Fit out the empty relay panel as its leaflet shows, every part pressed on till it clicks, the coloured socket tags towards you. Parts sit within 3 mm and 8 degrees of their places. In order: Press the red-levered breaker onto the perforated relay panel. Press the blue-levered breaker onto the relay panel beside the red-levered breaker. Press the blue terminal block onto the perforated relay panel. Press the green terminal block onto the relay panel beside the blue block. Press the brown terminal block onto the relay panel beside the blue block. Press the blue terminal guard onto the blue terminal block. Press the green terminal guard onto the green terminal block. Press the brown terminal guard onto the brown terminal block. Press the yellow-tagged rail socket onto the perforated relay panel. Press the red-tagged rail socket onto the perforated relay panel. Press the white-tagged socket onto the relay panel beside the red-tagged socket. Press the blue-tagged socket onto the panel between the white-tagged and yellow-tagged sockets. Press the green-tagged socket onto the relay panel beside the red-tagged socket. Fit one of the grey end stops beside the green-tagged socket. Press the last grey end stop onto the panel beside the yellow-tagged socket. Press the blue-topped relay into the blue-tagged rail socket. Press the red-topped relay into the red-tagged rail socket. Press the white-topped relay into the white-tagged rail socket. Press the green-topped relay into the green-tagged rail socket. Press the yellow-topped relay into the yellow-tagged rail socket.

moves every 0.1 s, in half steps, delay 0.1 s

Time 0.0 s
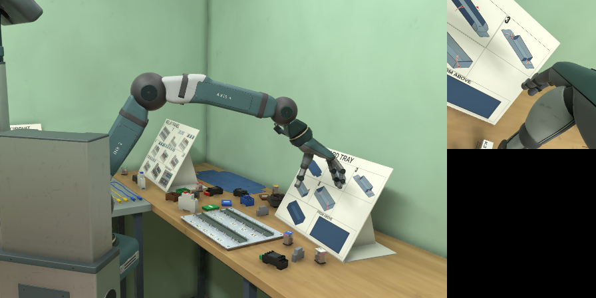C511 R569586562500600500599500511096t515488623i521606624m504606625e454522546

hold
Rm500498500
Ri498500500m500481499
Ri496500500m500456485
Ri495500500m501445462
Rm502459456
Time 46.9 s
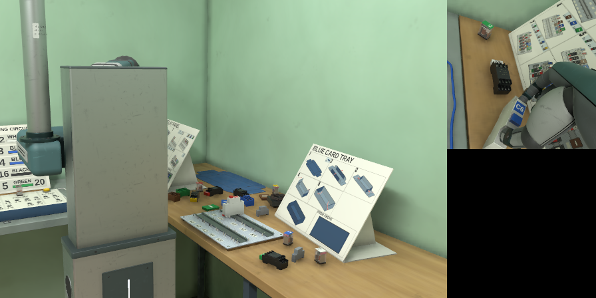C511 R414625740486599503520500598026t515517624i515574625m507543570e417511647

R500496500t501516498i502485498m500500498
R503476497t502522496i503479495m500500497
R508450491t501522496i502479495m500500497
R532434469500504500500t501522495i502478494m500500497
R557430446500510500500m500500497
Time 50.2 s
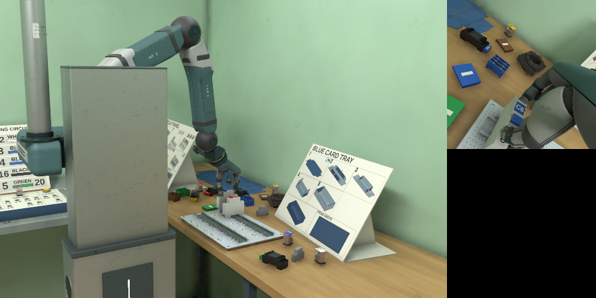C511 R507618650492599513587500550025t514519624i514573625m507545563e471481612

R500510500
R500510500
R500512500
R500516500
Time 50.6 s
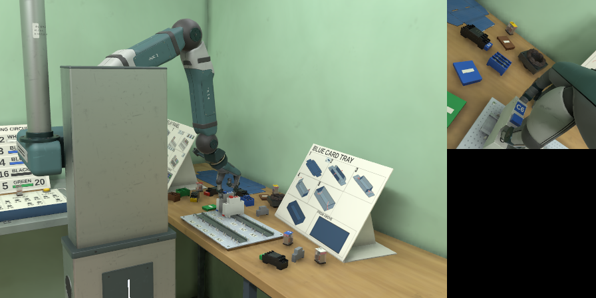C511 R507620650492599513587500550025t515519624i514573625m507545563e472483612

R499520499
R499522499
Rt502522495i504478494
R499516499
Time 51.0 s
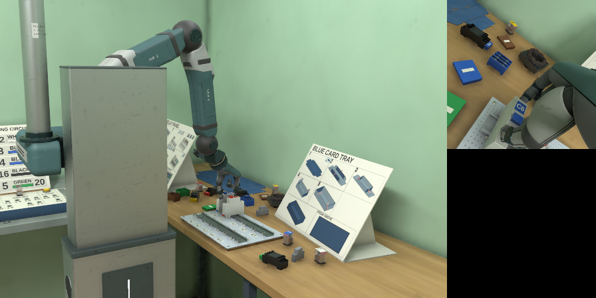C511 R507621650493599513587500550024t515519624i514573625m507545563e473484613

R499504499
R497496500
R497496500
hold
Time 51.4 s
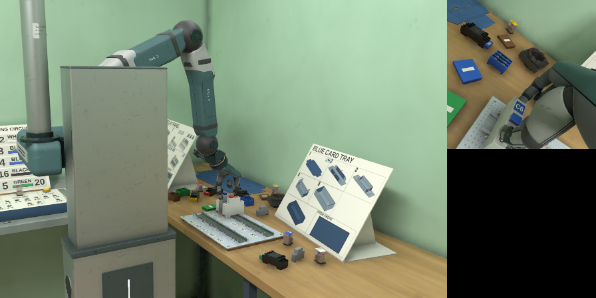C511 R507621650492599512587501550025t516519624i516572625m507545563e473484613

hold
Rt500511498i501489498
R497496500t500499500i500499500
R497472500t500498500i500502500
R500446500t500496500i500503500
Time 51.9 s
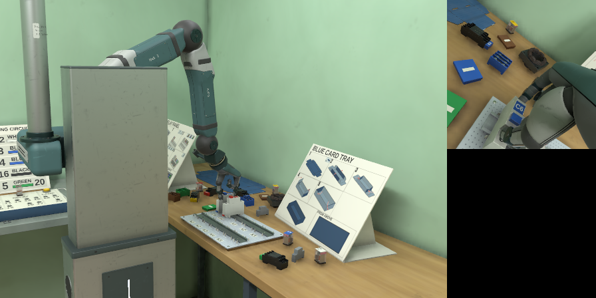C511 R507621650492599512587501550027t516518624i515575625m507545563e473484613

R500444500t500493500i500507500m500499503
R500462500m500499506
R499482501
Rt500499500m500500506
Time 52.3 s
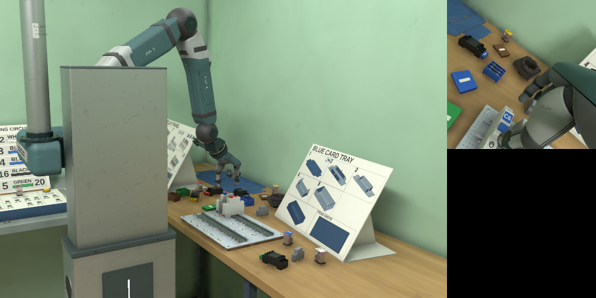C511 R507610650492599513587500550036t516512624i515581625m507543567e469475609

R500500500m500500506
hold
R502500504t500501500m500500503
R512504525500502506500t500507500i500494500m500500501
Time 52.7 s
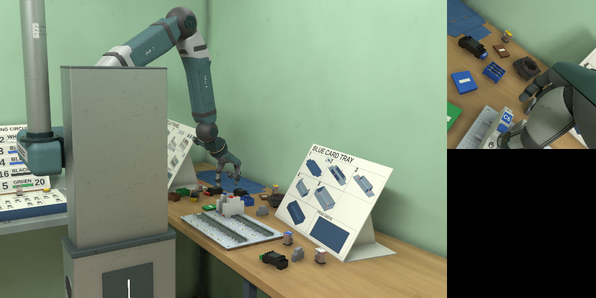C511 R507610650492599512587501550036t516511624i515582625m507543573e468474609

R525508549500504508500t500504500i500496500
R544508572500504508500t500507500i500493500
R562504586502504507500t499500500i500501500
R569504587500502506500i500501500
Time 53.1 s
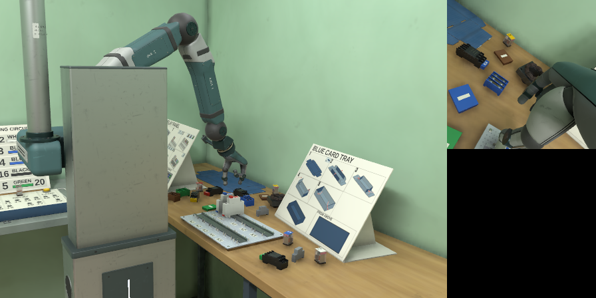C511 R514612663487598513588506548028t516517624i515576625m507543574e469479612

R566508582500502503500
R556518569501502501500t500499500
R542528554501502501500
R528534535
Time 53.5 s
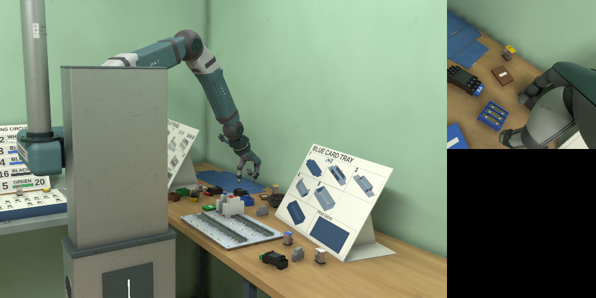C511 R527615679484598513588509547030t515515624i515578625m507543574e472490617

R516532518
R506520506
hold
R500502500500500500500
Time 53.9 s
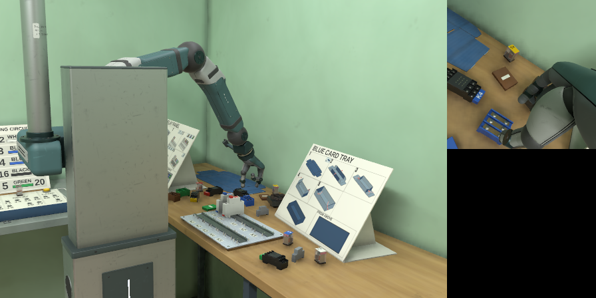C511 R530620683483598513588509546030t515515624i515578625m507543574e474499620

R500500500
hold
R499504499
R492524503
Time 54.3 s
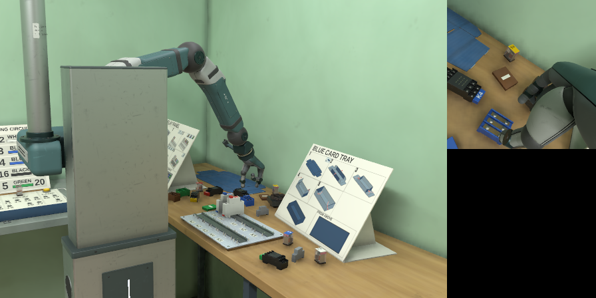C511 R530620683483598513588509546030t515515624i515578625m507543574e474500620

R487544507
R490552507500498500500
R494550503
R497542500501500499500
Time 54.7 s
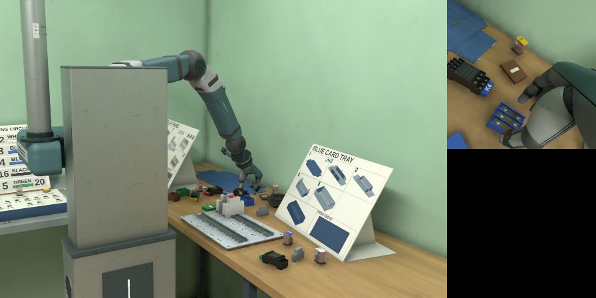C511 R528630684483598513588509547030t515515624i515578625m507543574e475506622

R499530501
R497516500
R500504500
hold
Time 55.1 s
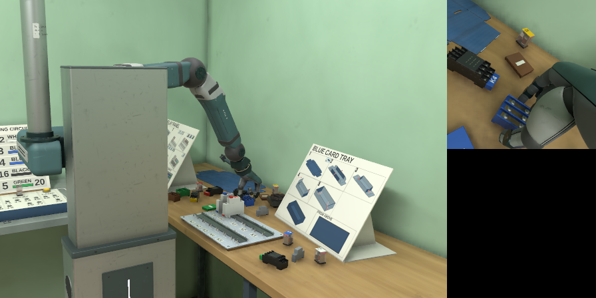C511 R528635684483598514588509547030t515515624i515578625m507543574e475512623

hold
Rt500505500i500495500
hold
Rt500505500i500495500
Rt500504500i500495500
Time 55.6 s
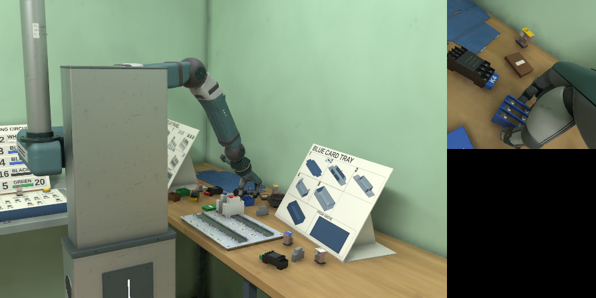C511 R528635684483598514588508547024t515519624i515574625m507543574e475512623

Rt500504500
Rt500504500i500497500
Rt500502499i500497499
Rt500503499i500496499m500500498
R500500500499498499500t500504499i500495499m500500497
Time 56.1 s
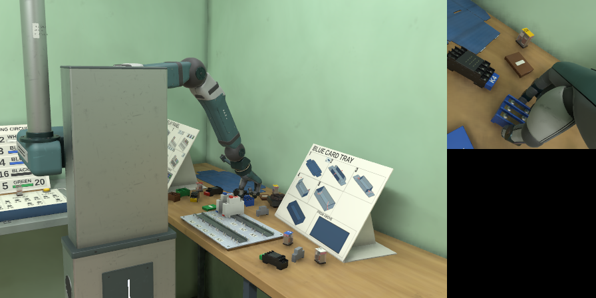C511 R528635684483598514588508547020t515522625i515571626m507543574e475512622

R499500501491484495500m500500497
R499500504484470490500m500500497
R497500506478458485500
R496498507475448479500
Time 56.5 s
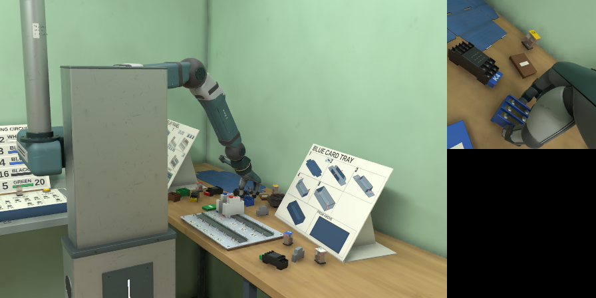C511 R528635684486599506582508557020t515522624i515570625m507543570e475512623

R493500504477444475500
R493500504478444474500
R493500502481446471500
R493500502485446469500
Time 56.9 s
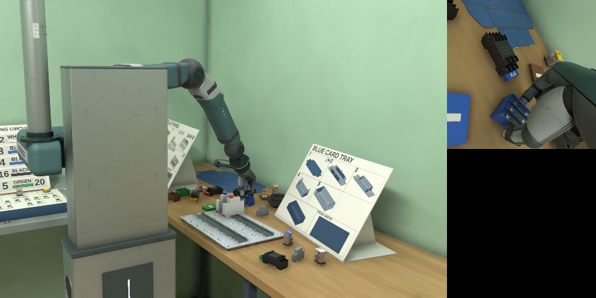C511 R528635684505599486554508583020t515522624i515570625m507543569e473512624

R490502502486448465500
R492504500489450462500
R491504497492452459500
R491504497495458459500
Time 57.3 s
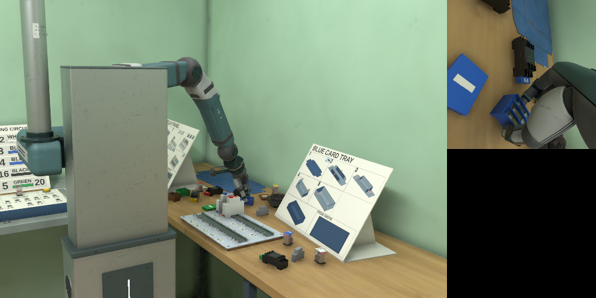C511 R527635685537592485520508598020t515522624i515570625m507543569e472511626

R493504496496466463500
R494504497499476472500
R497504497501488484500
R500504497500496494500
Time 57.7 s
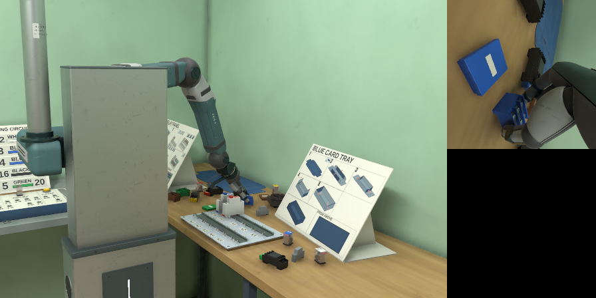C511 R527635685563578495497509600020t515522624i515570625m507543569e470512627

R501502499
hold
hold
R500500500t500502500i501498500
R500494500t501500500i500499500
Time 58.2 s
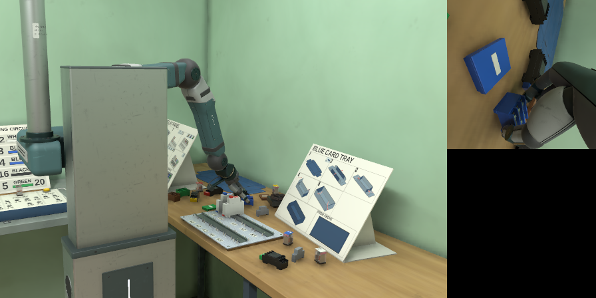C511 R527636684565576496495509600020t515522624i515570625m507543569e470512627

R500472500t500498500i500502500
R501452499501504501500t500496500i500504500
R507448493510518512500t500489500i500512500m500500501
R515456487520534525500t500489500i500513500m500500503
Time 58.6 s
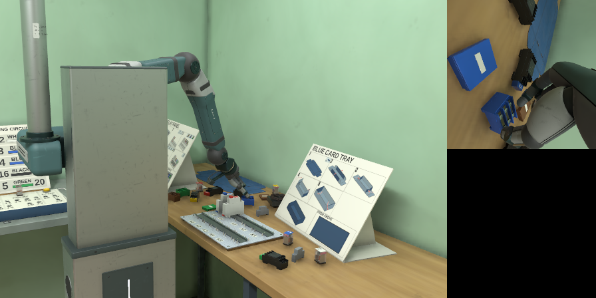C511 R527629684563577496498507600024t515519624i515573625m507543569e470507626

R525466474526546533500t500492500i500509500m500500504
R532476461528552535500
R537482450531554535500m499500502
R541486442531556532500
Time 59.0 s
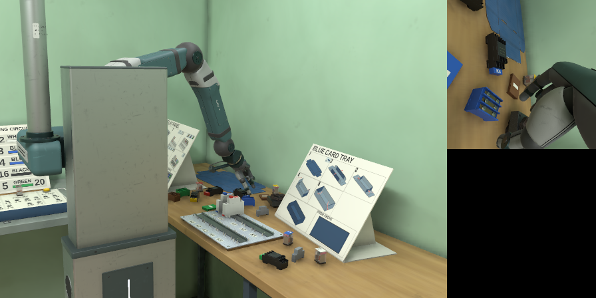C511 R531623678541591495533491594039t515509624i515584625m507543573e473500622

R539490438532556530500
R538490437532556530500
R535490434533556529500
R534492433533556529500
